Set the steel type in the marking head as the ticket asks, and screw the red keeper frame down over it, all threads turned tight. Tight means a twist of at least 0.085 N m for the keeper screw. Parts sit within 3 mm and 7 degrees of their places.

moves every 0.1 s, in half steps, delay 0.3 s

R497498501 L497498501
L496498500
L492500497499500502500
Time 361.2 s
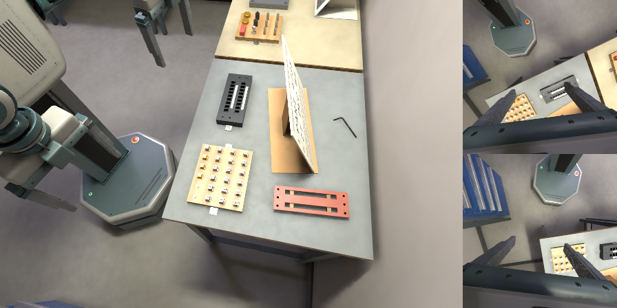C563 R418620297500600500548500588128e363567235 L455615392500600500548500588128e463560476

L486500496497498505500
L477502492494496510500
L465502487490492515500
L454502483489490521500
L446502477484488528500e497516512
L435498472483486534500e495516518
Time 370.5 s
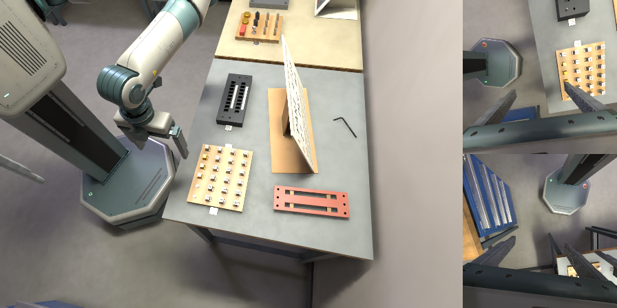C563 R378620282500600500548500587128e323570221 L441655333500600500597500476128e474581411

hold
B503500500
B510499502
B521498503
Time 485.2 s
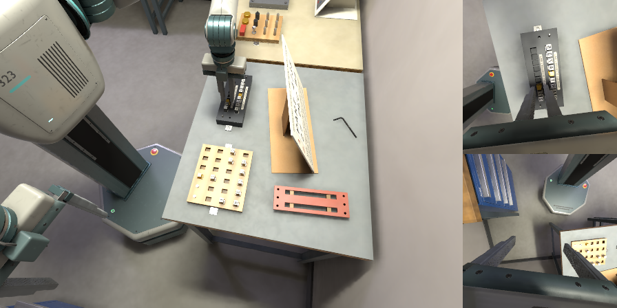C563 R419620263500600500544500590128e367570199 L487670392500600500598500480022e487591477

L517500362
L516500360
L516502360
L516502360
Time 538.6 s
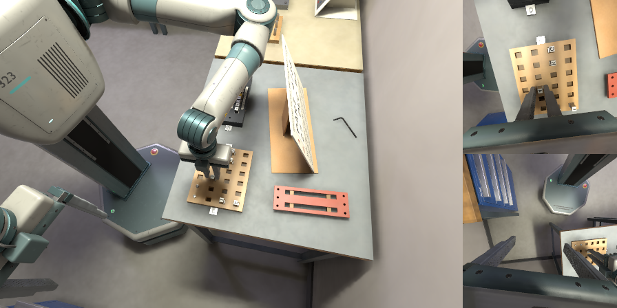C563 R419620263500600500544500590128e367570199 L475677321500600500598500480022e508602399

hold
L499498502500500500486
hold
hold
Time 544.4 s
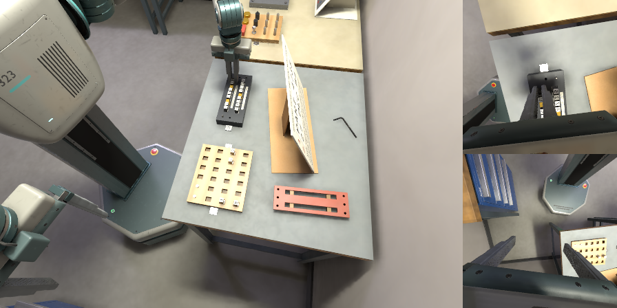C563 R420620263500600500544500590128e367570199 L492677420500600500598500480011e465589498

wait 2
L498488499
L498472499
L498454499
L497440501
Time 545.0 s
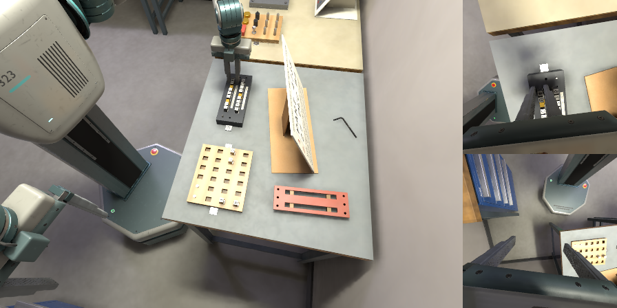C563 R420620263500600500544500590128e367570199 L492677420500600500598500480022e465589498

L497444501
hold
hold
L497492501
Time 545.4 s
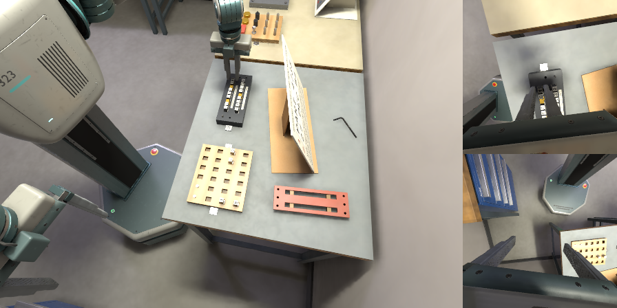C563 R420620263500600500544500590128e367570199 L492671420500600500598500480022e464588499

hold
hold
hold
L500498500 B500499501
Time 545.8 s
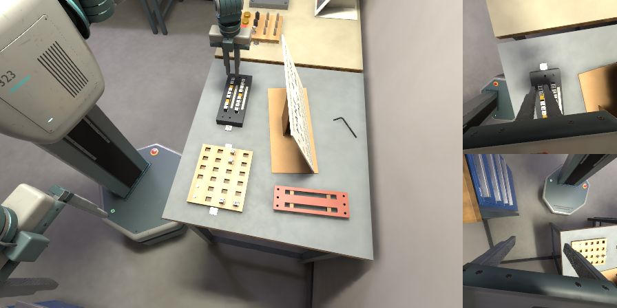C563 R420620263500600500544500590128e367570199 L492667420500600500598500480022e463587499

L506498499500502500500 B501497504
L509498496500504500500 B502494508
L515498495500506500500 B502490512
L519498493500506500500 B503488514
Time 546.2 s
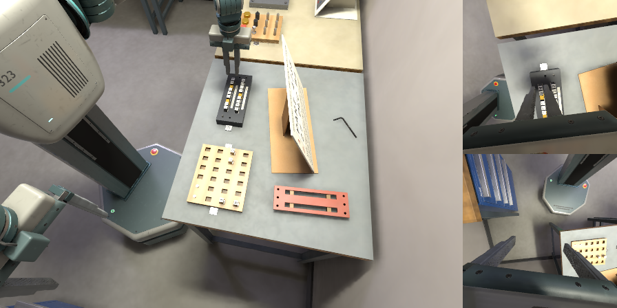C563 R420620263500600500544500590128e368570198 L492667420500600500598500480022e463587499

L520496494501508498500 B503487516
L520498494501508498500 B503487516
L522498495500508500500 B503488515
L518498497498508499500 B503490512
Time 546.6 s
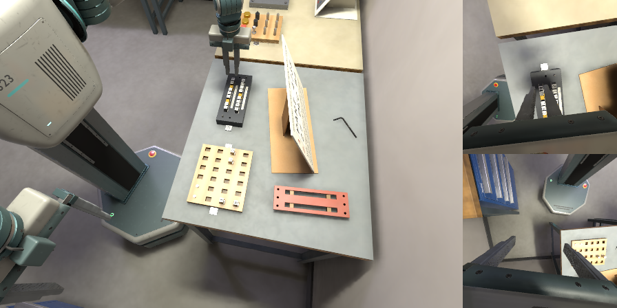C563 R422620261500600500541500591128e372570195 L491667420499600500598500481022e459587498

L515498498 B502493509
B501496505
hold
hold
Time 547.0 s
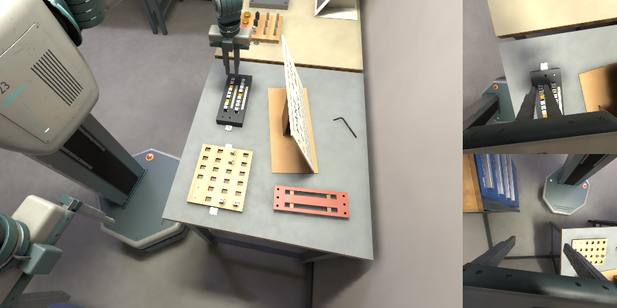C563 R426620258500600500537500593128e378570191 L491667420500600500598500481022e455588496

hold
hold
hold
L495490478500494500540
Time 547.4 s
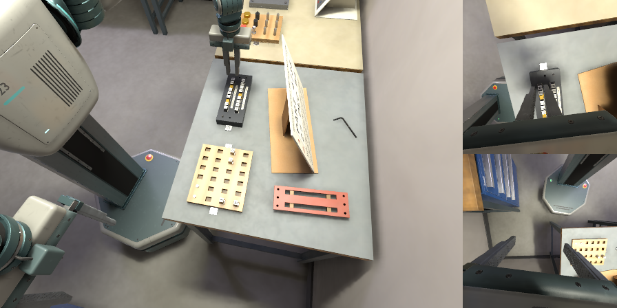C563 R426620258500600500537500593128e380570190 L492667420500600499598500480022e453588495

L494482454500486500540
L492478416500476500540
L490480386500466500539
L489484365500460500500
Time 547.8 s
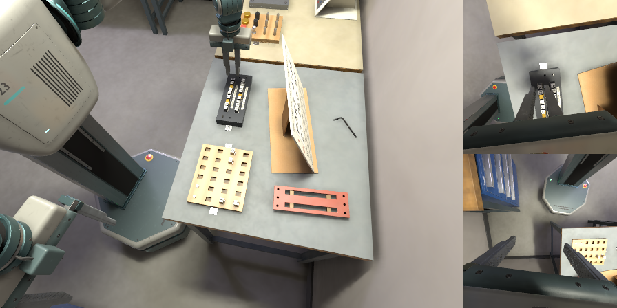C563 R426620258500600500537500593128e380570190 L492666418500600499598500482039e454588495

L490488356500458500500
L491492354500458500500e617514380
L492494353500458500500e613510368
L496496355500458500500
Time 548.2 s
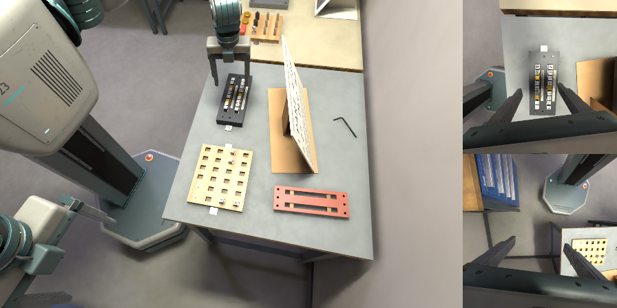C563 R426620258500600500537500593128e380570190 L491664401500600499600500499094e466590486

L497496353500458500500
L501498354499458502500
L504500353497458501500
L508502353498458499500
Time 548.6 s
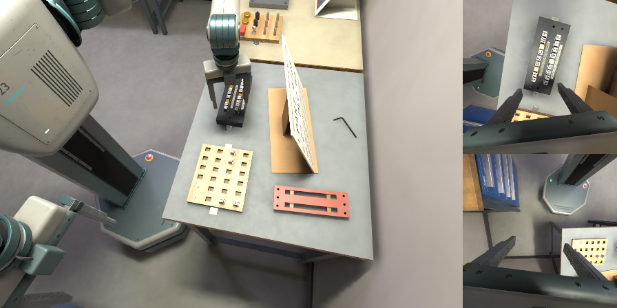C563 R426620258500600500537500593128e380570190 L490663379500600500598500522094e484592466

L511502353498456499500
L517502354500456500500e544510350
L523504356500458500500e534506353
L531506358498458499500
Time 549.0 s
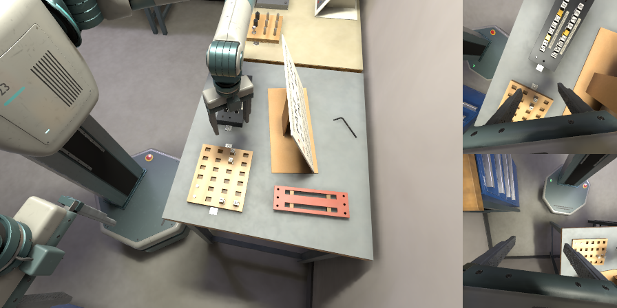C563 R426620258500600500537500593128e380570190 L491663355500600500590500544094e496595443

L537508360498458499500
L548510365498458499500
L560510370498458499500
L573512378498458499500
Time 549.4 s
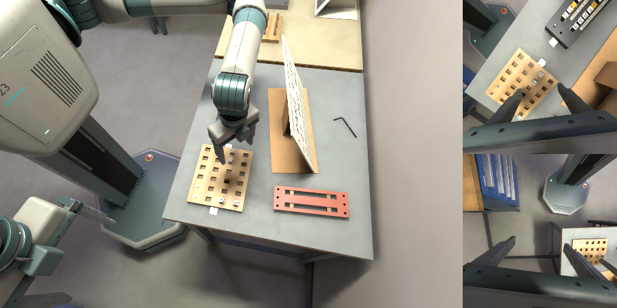C563 R426620258500600500537500593128e380570190 L495664333499600500577500563094e502596420

L588514388498458499500
L604516405499458497500
L618518423499458497500e485502405
L630520445499458497500e483500415
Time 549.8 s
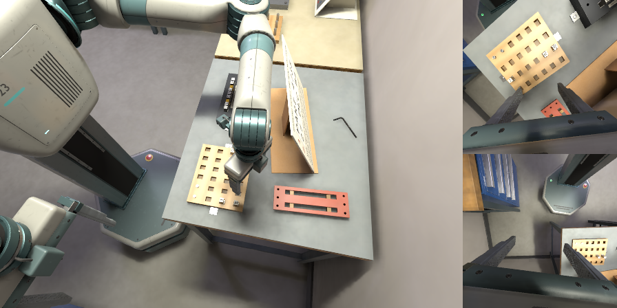C563 R426620258500600500537500593128e380570190 L504666312499600501561500579094e503598399

L639520468498458496500
L642522489498458496500
L640526507498458496500
L624528518499462497500
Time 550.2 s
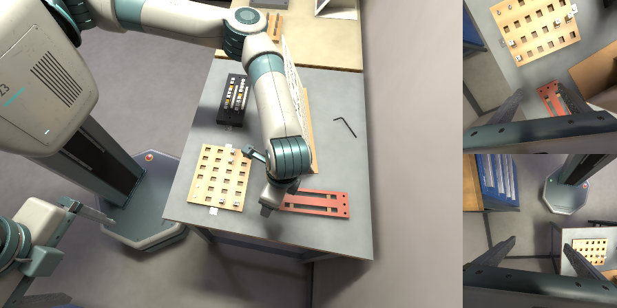C563 R426620258500600500537500593128e380570190 L522669299499600501541500591094e501598383

L599528523499470497500
L564524522499480497500
L538518519499488497500
L519512515
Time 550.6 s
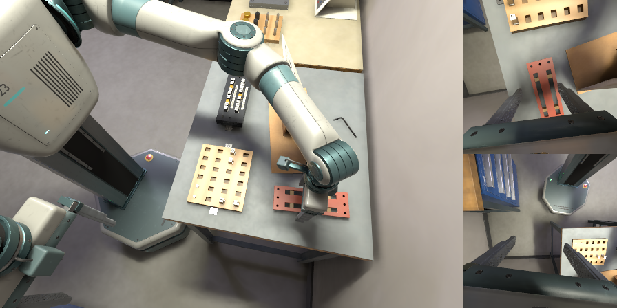C563 R426620258500600500537500593128e380570190 L543673298499600500520500598094e498599372

hold
hold
hold
L498498503
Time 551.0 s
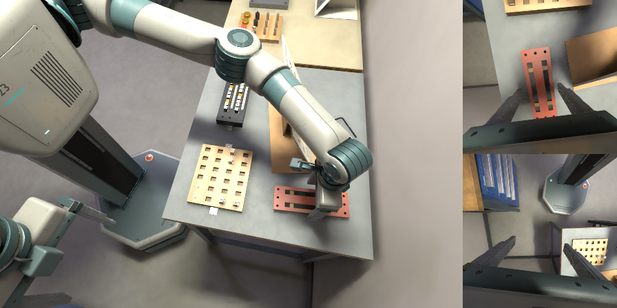C563 R426620258500600500537500593128e380570190 L549676301499600500513500599094e496600367

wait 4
L497496505
hold
hold
L497498505
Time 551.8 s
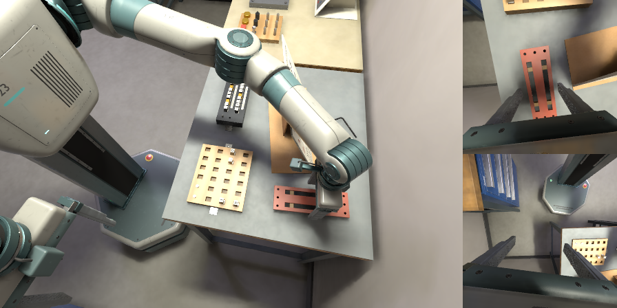C563 R426620258500600500537500593128e380570190 L549677301500600500513500599094e496601367

hold
hold
L498498503
L498508503500500500494
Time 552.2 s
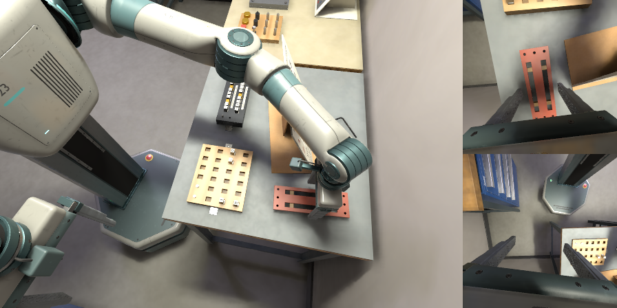C563 R426620258500600500537500593128e380570190 L549677301500600500513500599094e497601368

L501524503
L499534502
L499528502
L498518503
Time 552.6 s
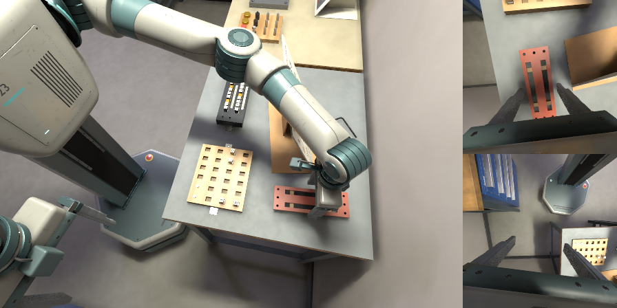C563 R426620258500600500537500593128e380570190 L549677301500600500513500599088e497601368

hold
hold
hold
L498498503498500499476
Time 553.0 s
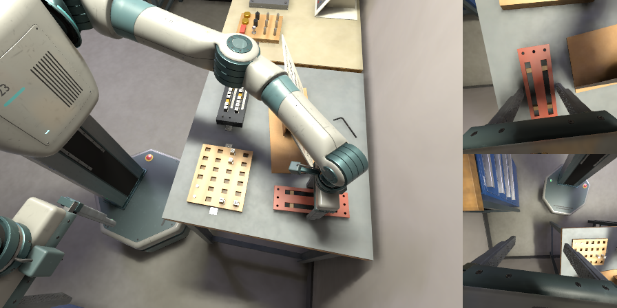C563 R426620258500600500537500593128e380570190 L550682301500600500513500599088e495603366

hold
hold
hold
L498490503
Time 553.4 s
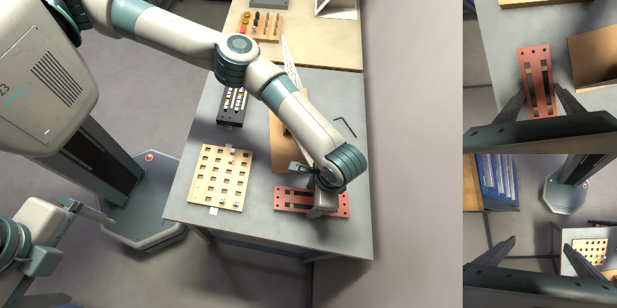C563 R426620258500600500537500593128e380570190 L550682301500600500513500599075e496604367

L498480503
L489466498500504500500
L474454493500510500500e507474507
L441450484500522500500
L407450478500534500500
L377454481500544500500
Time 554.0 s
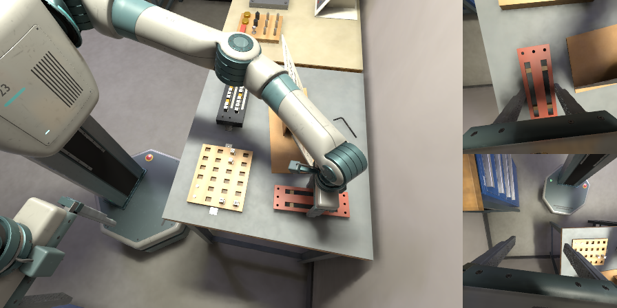C563 R426620258500600500537500593128e380570190 L549681301500600500513500599075e496603368

L357460489500548500500
L351466509499550502500e516494560
L352472531501550503500e514498571
L361476561501552503500e515496583
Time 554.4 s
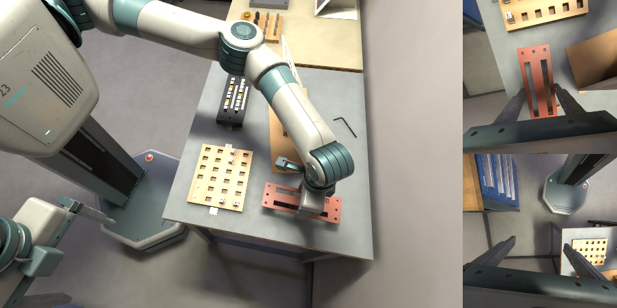C563 R426620258500600500537500593128e379570190 L538674298501600500528500596075e499600374

L374478586501552503500e514498597
L394482610501552503500e513494610
L412484627501552503500
L429486640501550503500
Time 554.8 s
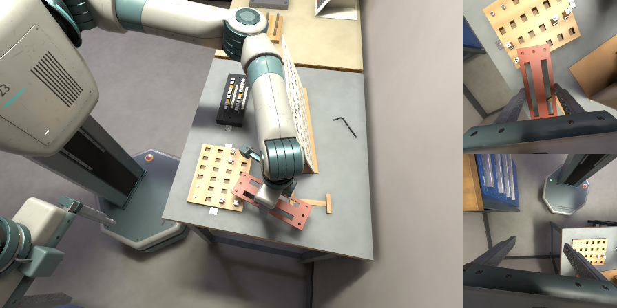C563 R426620258500600500537500593128e379570190 L516670301501600500553499585075e501599385

L444488647502550501500
L458490651502550501500
L469492653502552501500
L476492656502552501500
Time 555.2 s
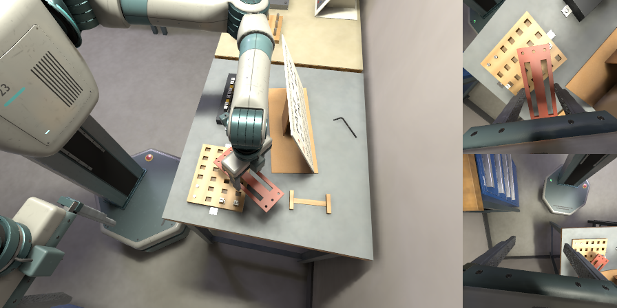C563 R426620258500600500537500593128e379570190 L501668318501600499575500567075e503598404

L482492657502552501500e462484652
L487494658502550501500e453482651
L491496658502550501500e442484653
L494498655500550500500e432484651
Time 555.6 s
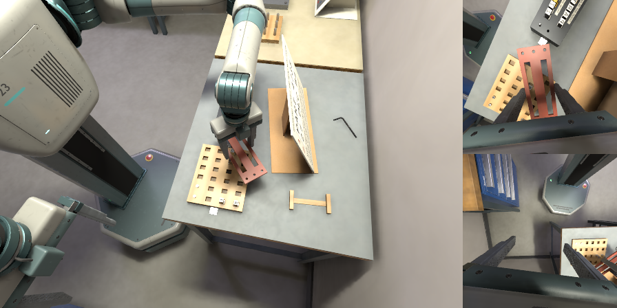C563 R426620258500600500537500593128e379570190 L496667342500600500590500544075e501597427

L494498655500550500500e423484643
L494500655500550500500e413482639
L494504655502550501500e406486632
L493508640502544501500e408486617
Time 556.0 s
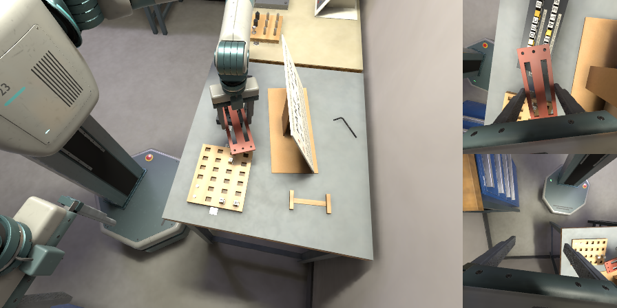C563 R426620258500600500537500593128e379570190 L494667366500600500599500517075e493595451

L491510618501534498500e418486595
L493510586501522498500
L493510555
L495508530
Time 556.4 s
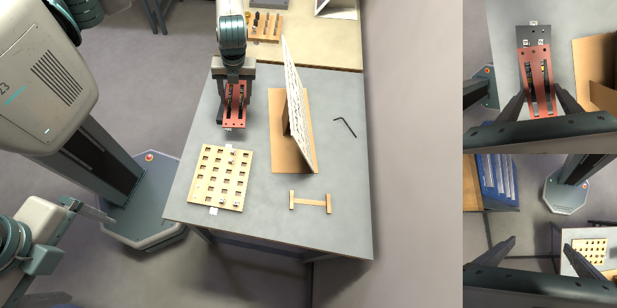C563 R426620258500600500537500593128e379570190 L494668390499600499599500490075e479592473

L496504514
hold
hold
hold
